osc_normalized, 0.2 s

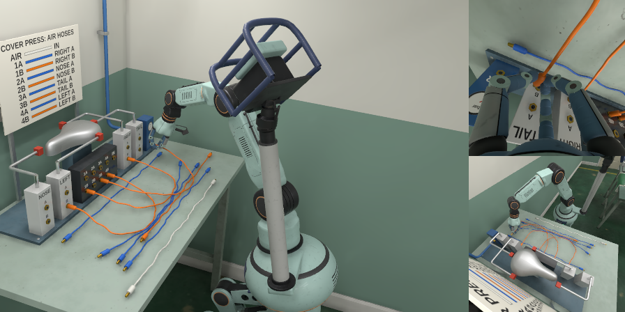R 556 -264 86, 35 -4 -93, 10 99 -1, 7, tips 0 -24 145, 2 0 145, -7 1 147. Base. Camera -206 1296 919, 23 -87 -44, -95 -30 10

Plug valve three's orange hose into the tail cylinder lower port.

[0.098, 0.059, -0.103, -0.001, 0.009, 0.096, 0.70, 0.000, 0.003, 0.002, -0.005, 0.000, 0.001, -0.001, 0.000, 0.001, 0.000, 0.000, 0.000]
